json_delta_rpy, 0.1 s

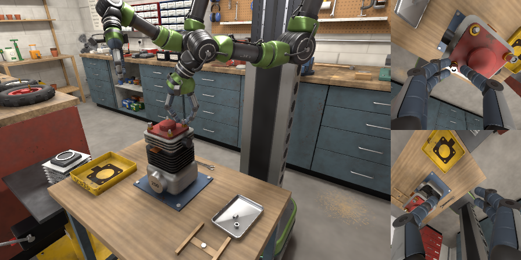R 534 -334 385, 0 0 -100, -59 -81 0, 70, tips 0 -45 145, 12 43 147, -12 43 146. L 514 -64 259, 3 1 -100, 47 -88 0, 17, tips 0 17 145, 12 -18 147, -12 -18 146. Base. Camera 1027 395 549, -71 -56 -44, -61 79 -4

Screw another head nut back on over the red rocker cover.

{"left": {"position": {"x": 0.7, "y": 0.9, "z": -1.1}, "rotation": {"roll": -0.7, "pitch": 0.8, "yaw": 9.1}, "grip": 0.08, "thumb": {"thumb_x": 0.0, "thumb_y": -1.0, "thumb_z": -0.9}}}
